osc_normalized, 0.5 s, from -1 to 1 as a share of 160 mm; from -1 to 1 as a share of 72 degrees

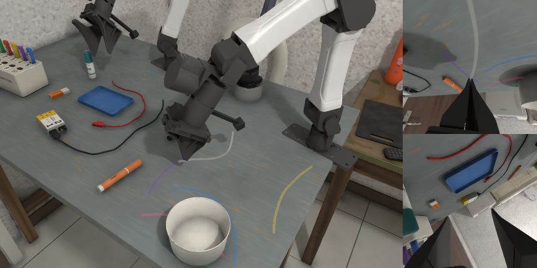R 300 -359 124, 70 42 -58, -24 90 36, 75. L 390 132 59, 47 -23 -85, 47 88 1, 2. Camera 760 543 576, -55 -54 -63, -71 71 1

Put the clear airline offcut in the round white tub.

[0.000, 0.000, 0.000, 0.000, 0.000, 0.000, -1.00, -0.353, -0.089, 0.587, -0.021, -0.080, 0.107, 1.00]
